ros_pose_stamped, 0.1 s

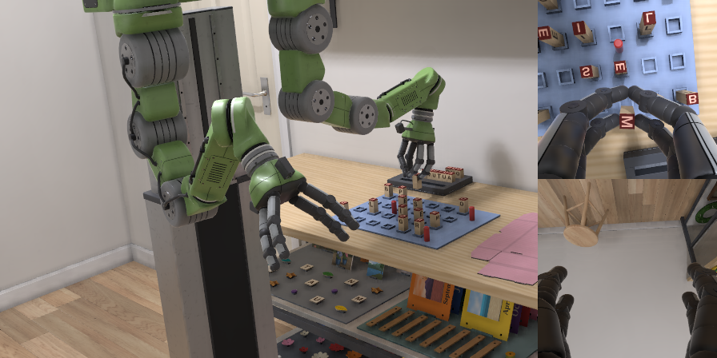R 566 -239 1083, 71 0 -71, 0 100 0, 126, tips 18 -74 147, 18 74 147, -18 74 147, -18 -74 147. L 56 587 900, -3 -29 -96, -99 12 0, 0, tips 18 7 146, 18 -6 146, -18 -15 147, -18 15 147. Base. Camera 1406 -957 1518, -76 58 -28, 63 77 -10
right_pose: {position: {x: 0.5663, y: -0.2386, z: 1.0828}, orientation: {x: 0.000, y: 0.924, z: -0.002, w: 0.382}}
right_gripper: {position: 0.1261}
right_thumb: {thumb_x: 0.0184, thumb_y: -0.0738, thumb_z: 0.1467}
right_index: {index_x: 0.0184, index_y: 0.0737, index_z: 0.1467}
right_middle: {middle_x: -0.0184, middle_y: 0.0737, middle_z: 0.1467}
right_ring: {ring_x: -0.0184, ring_y: -0.0737, ring_z: 0.1467}
left_pose: {position: {x: 0.0562, y: 0.5867, z: 0.9000}, orientation: {x: 0.656, y: -0.741, z: 0.098, w: 0.110}}
left_gripper: {position: 0.0000}
left_thumb: {thumb_x: 0.0184, thumb_y: 0.0069, thumb_z: 0.1462}
left_index: {index_x: 0.0184, index_y: -0.0061, index_z: 0.1461}
left_middle: {middle_x: -0.0184, middle_y: -0.0149, middle_z: 0.1467}
left_ring: {ring_x: -0.0184, ring_y: 0.0152, ring_z: 0.1467}
base: {forward: 0.0000, left: 0.0000, turn_left: 0.000}

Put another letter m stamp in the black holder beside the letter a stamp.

right_pose: {position: {x: 0.5663, y: -0.2386, z: 1.0828}, orientation: {x: 0.000, y: 0.924, z: 0.000, w: 0.382}}
left_pose: {position: {x: 0.0480, y: 0.6112, z: 0.9155}, orientation: {x: 0.542, y: -0.828, z: 0.081, w: 0.123}}
left_thumb: {thumb_x: 0.0184, thumb_y: 0.0042, thumb_z: 0.1449}
left_index: {index_x: 0.0184, index_y: -0.0026, index_z: 0.1444}
left_middle: {middle_x: -0.0184, middle_y: -0.0088, middle_z: 0.1447}
left_ring: {ring_x: -0.0184, ring_y: 0.0090, ring_z: 0.1446}
